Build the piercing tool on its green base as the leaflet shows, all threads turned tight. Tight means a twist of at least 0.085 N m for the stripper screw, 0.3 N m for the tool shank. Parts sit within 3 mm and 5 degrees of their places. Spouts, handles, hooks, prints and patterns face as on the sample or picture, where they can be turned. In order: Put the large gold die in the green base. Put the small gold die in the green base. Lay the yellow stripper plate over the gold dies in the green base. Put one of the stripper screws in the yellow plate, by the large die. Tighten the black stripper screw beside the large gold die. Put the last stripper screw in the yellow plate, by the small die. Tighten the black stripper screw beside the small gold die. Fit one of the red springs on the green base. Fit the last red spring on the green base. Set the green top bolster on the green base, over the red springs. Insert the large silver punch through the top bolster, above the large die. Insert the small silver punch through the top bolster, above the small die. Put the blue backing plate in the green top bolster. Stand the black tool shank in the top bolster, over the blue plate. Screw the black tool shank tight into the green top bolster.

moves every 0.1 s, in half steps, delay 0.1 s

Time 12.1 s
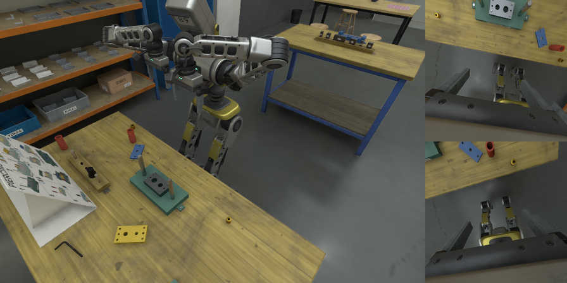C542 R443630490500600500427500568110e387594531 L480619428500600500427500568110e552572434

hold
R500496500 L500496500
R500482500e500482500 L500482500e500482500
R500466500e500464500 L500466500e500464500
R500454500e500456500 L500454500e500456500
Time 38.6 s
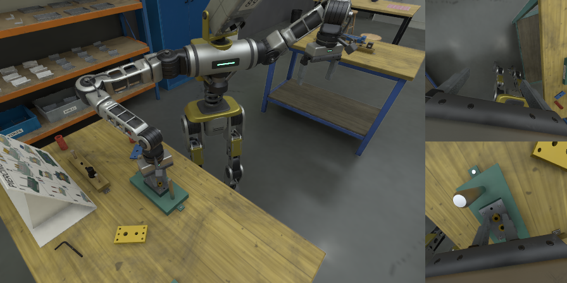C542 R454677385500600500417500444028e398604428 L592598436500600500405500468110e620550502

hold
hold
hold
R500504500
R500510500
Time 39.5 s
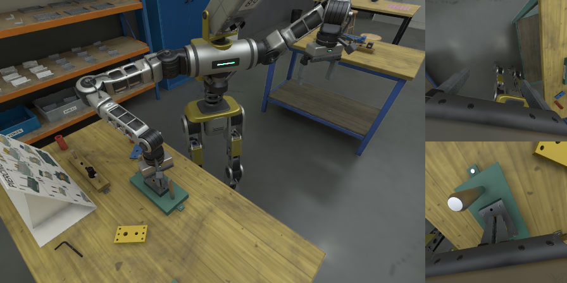C542 R454679385500600500417500444005e398604427 L592597436500600500405500468110e620550502

R500522500
R500522500
R500526500
hold
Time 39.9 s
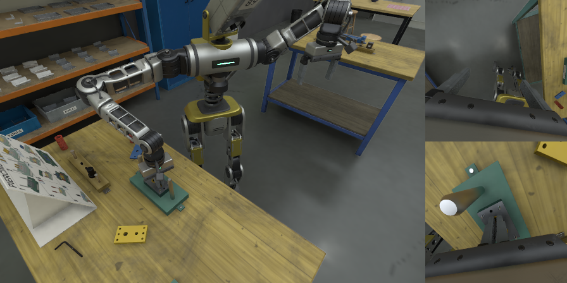C542 R454681385500600500417500444005e399604426 L592597437500600500405500468110e620550502

hold
R500514500
R498500499
R498472499498504499500
R499444502498510499500
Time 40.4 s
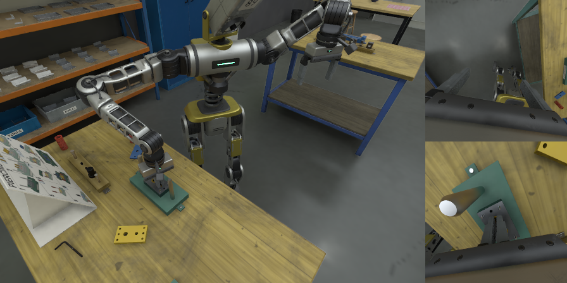C542 R454681385500600500417500444005e399604426 L592598436500600500405500467110e620551502

R496440507500526500500
R493456508500542500540
R490478508500552500540
R489494510500556500540
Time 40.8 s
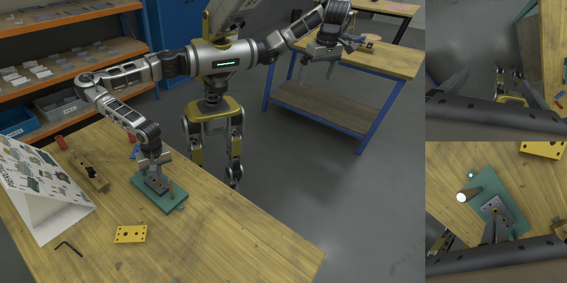C542 R453670386500600500408500461005e396602430 L592597436500600500405500468110e620550502

R489502507500556500540
R490504505500556500540
R489504498500556500512
R489502491500556500500
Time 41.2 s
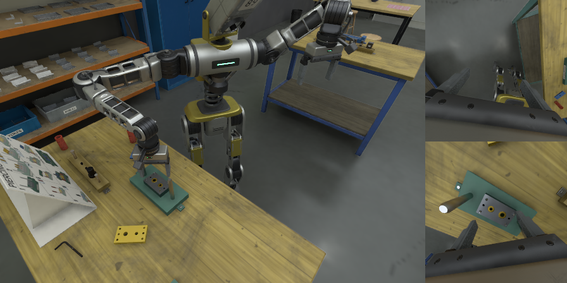C542 R450669388500600500400500502085e395601432 L592597436500600500405500468110e620550502

R485502482500556500500
R483502474500556500500
R484502460501556498500
R484502449500556500500
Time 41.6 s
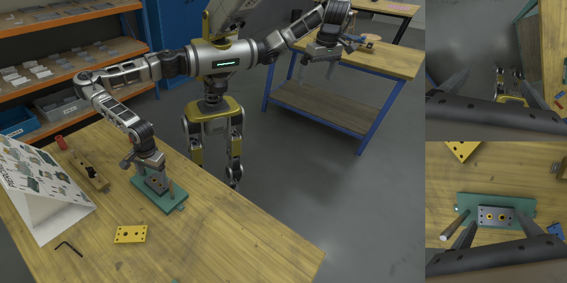C542 R447670384500600500410500544086e395602432 L592597436500600500405500468110e620550502

R480502437500556500500e517496471
R479502427500554500500e525500466
R477500414498554499500e531506460
R478504412500556500500e539508454
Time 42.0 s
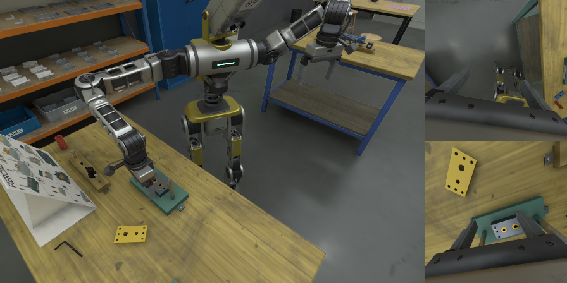C542 R443670371500600500436500577086e399602426 L592598436500600500405500467110e620550502

R477502409499556502500e545506452
R476504411499554502500e549506453
R479516418498550499500e552510456
R482530429498542499500
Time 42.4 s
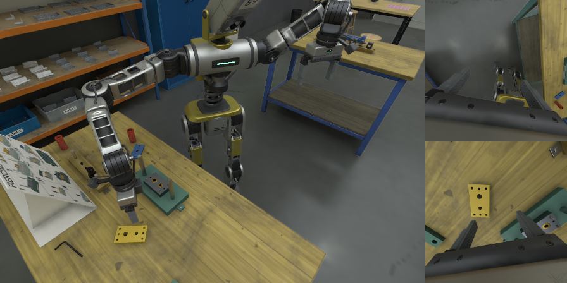C542 R438671351500600501474499597086e409603415 L592598436500600500405500467110e620550502

R489546456499526502500
R494554483499510502500
R498544496
R500528500
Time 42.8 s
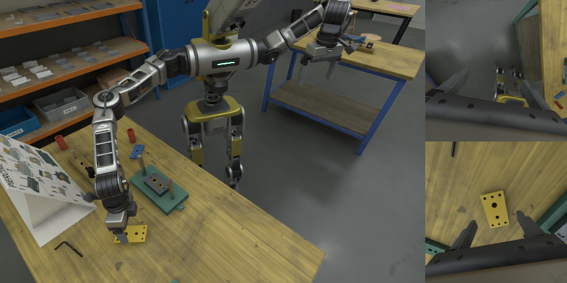C542 R435678341500600501495499600086e418608409 L592598436500600500405500467110e620550502

R500514500
hold
hold
hold
hold
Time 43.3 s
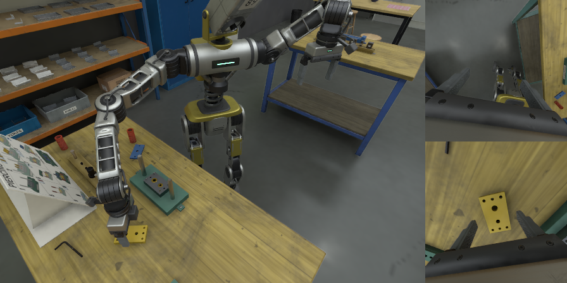C542 R435683341500600500495500600086e419610408 L592598436500600500405500468110e620550502

R500510500
R500522500
R502530501
R502532501
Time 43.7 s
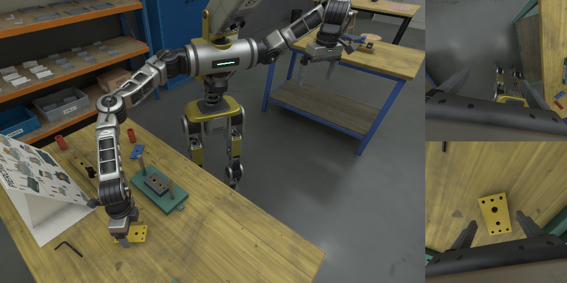C542 R435687341500600500495500600086e420611408 L592598436500600500405500468110e620550502

R500526500
R500518500
R500508500
hold
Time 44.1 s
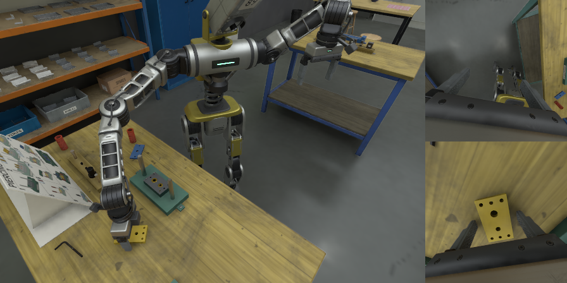C542 R435691341500600500495500600086e421613408 L592598436500600500405500468110e620550502

hold
R497500501500500500460
R498500499500500500460
R500500500500500500460
